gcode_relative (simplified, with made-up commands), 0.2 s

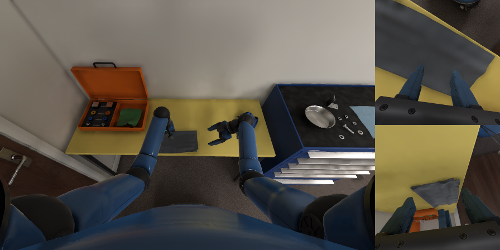R 534 -137 83, 2 68 -73, -100 3 0, 86. L 544 122 66, 0 0 -100, -30 95 0, 50. Base. Head 0 57. Camera 100 0 887, 54 0 -84, 0 -100 0

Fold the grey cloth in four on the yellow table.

T2 G91 G1 X1.8 Y-16.2 Z-5.0 A0.2 B0.1 C-8.3 S46.3
